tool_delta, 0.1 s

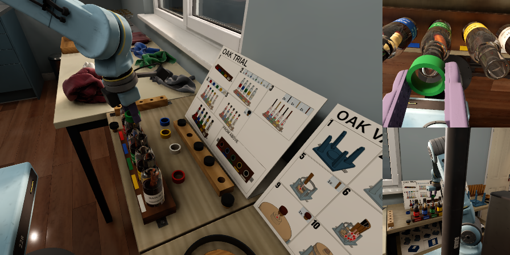R -131 285 423, 14 98 11, 64 -1 -77, 35. Base. Camera 477, 1 60 80, 100 -1 0

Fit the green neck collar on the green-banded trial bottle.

R500500500500500500465 B500500500
